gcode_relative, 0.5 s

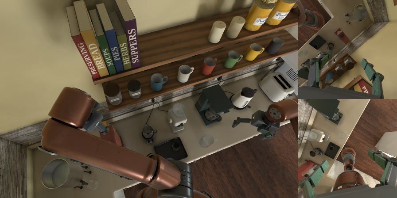R 558 -115 1640, 0 0 -100, 0 -100 0, 138. L 210 538 1914, 14 28 -95, 15 94 30, 108. Camera 101 239 2499, 43 21 -88, 42 -91 -1

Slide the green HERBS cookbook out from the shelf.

T2 G91 G1 X71.5 Y-21.7 Z41.1 A15.6 B-4.8 C-9.3 S108.0
